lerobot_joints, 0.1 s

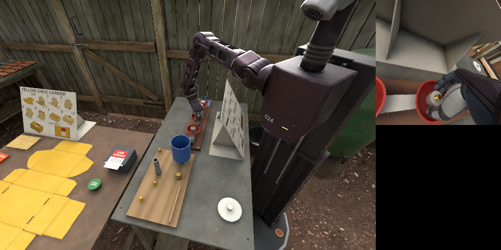R joints -11 105 -70 90 -12 44 10, 108 -493 98, 2 -14 -99, -14 98 -14, 34, tips 13 16 105, 20 62 106, 5 63 105, -8 33 55, -18 33 49. Torso joints 731. Base. Camera 603 221 758, -39 -65 -65, -85 53 -3
{"j1.pos": -11.2, "j2.pos": 104.8, "j3.pos": -70.4, "j4.pos": 89.9, "j5.pos": -11.9, "j6.pos": 44.3, "j7.pos": 9.6, "grip.pos": 42, "thumb_x.pos": 12.8, "thumb_y.pos": 15.8, "thumb_z.pos": 104.6, "index_x.pos": 20.3, "index_y.pos": 62.2, "index_z.pos": 105.8, "middle_x.pos": 4.8, "middle_y.pos": 62.8, "middle_z.pos": 105.2, "ring_x.pos": -8.1, "ring_y.pos": 33.4, "ring_z.pos": 55.1, "little_x.pos": -18.2, "little_y.pos": 33.1, "little_z.pos": 49.5, "t1.pos": 731.3, "forward.pos": 0.0, "left.pos": 0.0, "turn_left.pos": 0.0}

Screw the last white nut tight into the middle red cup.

{"j1.pos": -17.1, "j2.pos": 105.5, "j3.pos": -60.4, "j4.pos": 93.5, "j5.pos": -35.1, "j6.pos": 44.8, "j7.pos": 6.9, "grip.pos": 43, "thumb_x.pos": 12.9, "thumb_y.pos": 15.8, "thumb_z.pos": 104.6, "index_x.pos": 20.3, "index_y.pos": 62.2, "index_z.pos": 105.8, "middle_x.pos": 4.8, "middle_y.pos": 62.8, "middle_z.pos": 105.2, "ring_x.pos": -8.1, "ring_y.pos": 33.4, "ring_z.pos": 54.8, "little_x.pos": -18.0, "little_y.pos": 33.1, "little_z.pos": 48.9, "t1.pos": 731.3, "forward.pos": 0.0, "left.pos": 0.0, "turn_left.pos": 0.0}
